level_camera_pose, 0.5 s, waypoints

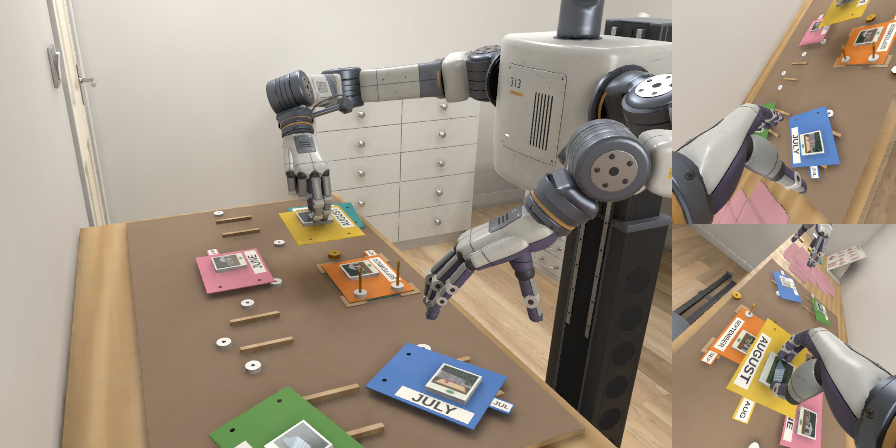R -43 395 1017, 0 100 0, 29 0 -96, 39, tips 14 21 124, 24 73 125, 7 75 125, -11 43 57, -22 42 51. L 173 371 623, 0 100 0, 97 0 -24, 96, tips 15 12 123, 21 -106 124, 4 -106 125, -13 -107 122, -28 -104 102. Base. Camera 518, -1 39 92, 100 2 0
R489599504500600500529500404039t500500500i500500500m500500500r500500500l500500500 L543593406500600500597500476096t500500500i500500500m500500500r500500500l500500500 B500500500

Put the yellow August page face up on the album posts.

R509605494500600499533499405024t502512497i499496499m500493498l501500500
